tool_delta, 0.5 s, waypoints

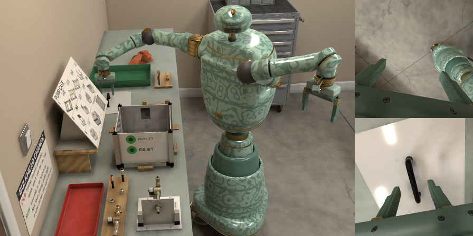R -436 1121 2124, 1 100 0, -100 1 -9, 56. L 501 801 1325, 0 100 0, -66 0 76, 110. Base. Camera 1187, -1 52 85, 100 3 0

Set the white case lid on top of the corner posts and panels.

R500500527499500500500 L500500500 B500500500
